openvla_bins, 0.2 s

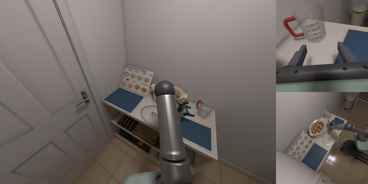R 476 174 825, 91 31 28, -2 70 -72, 74. Base. Head -5 38. Camera 739, 0 -79 -62

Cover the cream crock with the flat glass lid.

88 135 119 142 113 154 92 128 128 128 128 128
